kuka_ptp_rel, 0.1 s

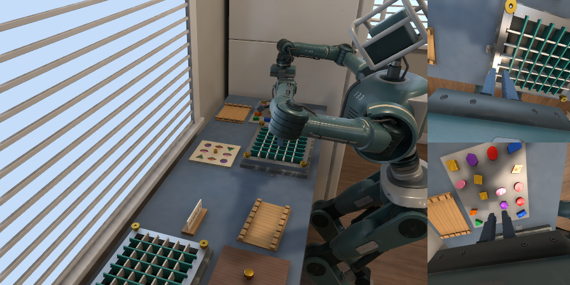R joints 92 70 -80 102 -86 101 -57, 432 -369 140, 0 0 -100, -100 0 0, 14. L joints 109 33 -99 120 105 -83 84, 356 87 131, 0 -1 -100, 0 -100 1, 14. Torso joints 285. Base. Camera 212 1241 799, 28 -81 -51, -95 -32 -1

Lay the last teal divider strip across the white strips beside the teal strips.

L: PTP_REL {A1 0.75, A2 5.34, A3 0.42, A4 2.31, A5 0.50, A6 -1.71, A7 -2.69}
